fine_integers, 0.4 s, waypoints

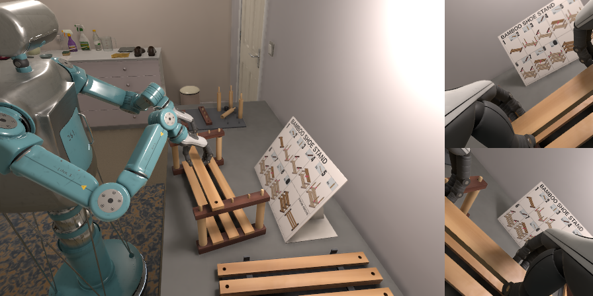R 539 -98 205, 0 0 -100, 99 16 0, 31, tips 15 24 124, 22 70 125, 3 70 125. L 514 71 206, 3 -17 -98, -99 -15 0, 31, tips 15 -24 124, 21 -70 125, 4 -70 125. Base. Camera 476 -856 767, 17 82 -55, 98 -20 0
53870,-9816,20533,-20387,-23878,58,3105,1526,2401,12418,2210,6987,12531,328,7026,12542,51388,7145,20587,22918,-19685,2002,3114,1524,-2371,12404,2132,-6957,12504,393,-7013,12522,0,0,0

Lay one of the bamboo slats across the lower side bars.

53762,-8965,20319,-20370,-23895,41,1675,1724,5350,11411,2095,5049,11926,366,5933,12200,51270,7989,20209,22945,-19710,1871,1649,1801,-5291,11407,2051,-5192,11982,419,-5981,12201,43,-44,-1
